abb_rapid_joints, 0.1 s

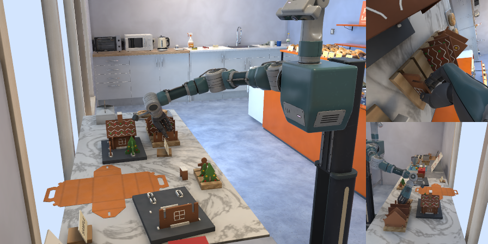R joints 72 63 -88 59 58 -93 77, 458 -590 56, -45 11 -88, 4 -99 -14, 4, tips 15 36 125, 21 55 126, 4 54 125, -13 51 122, -28 52 110. Torso joints 748. Base. Camera 730 1060 630, -21 -93 -29, -97 22 -2
MoveAbsJ [71.5,63.1,-87.9,58.6,57.6,-93.3,76.5], vmax, fine, tool0;
g_MoveTo 3.5;
Set_thumb [15.0,36.0,125.0];
Set_index [20.9,54.9,126.0];
Set_middle [4.3,54.2,125.3];
Set_ring [-12.8,50.6,122.4];
Set_little [-27.7,51.7,109.7];
Set_torso [747.6];
Set_base [0.0,0.0,0.0];

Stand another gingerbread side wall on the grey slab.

MoveAbsJ [71.6,63.2,-87.9,58.9,57.6,-93.5,76.5], vmax, fine, tool0;
g_MoveTo 0.0;
Set_thumb [17.0,51.0,119.0];
Set_index [20.4,47.3,123.3];
Set_middle [4.7,51.8,123.8];
Set_ring [-12.8,47.6,121.4];
Set_little [-27.6,51.0,109.7];
Set_base [-0.1,-0.1,0.0];
